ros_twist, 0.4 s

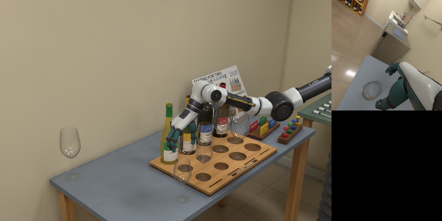R 683 -376 258, 0 0 -100, 100 6 0, 81, tips 15 -1 124, 24 95 125, 6 95 125, -10 40 66, -22 39 60. Base. Camera 1445 788 989, -47 -79 -39, -86 51 0

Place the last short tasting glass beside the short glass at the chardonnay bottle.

twist: {linear: {x: 0.003, y: 0.002, z: -0.062}, angular: {x: 0.00, y: 0.00, z: 0.00}}
gripper: {position: 0.081}
thumb: {thumb_x: 0.000, thumb_y: 0.000, thumb_z: 0.000}
index: {index_x: 0.000, index_y: 0.000, index_z: 0.000}
middle: {middle_x: 0.000, middle_y: 0.000, middle_z: 0.000}
ring: {ring_x: 0.000, ring_y: 0.000, ring_z: 0.000}
little: {little_x: 0.000, little_y: 0.000, little_z: 0.000}
cmd_vel: {linear: {x: 0.000, y: 0.000}, angular: {z: 0.000}}
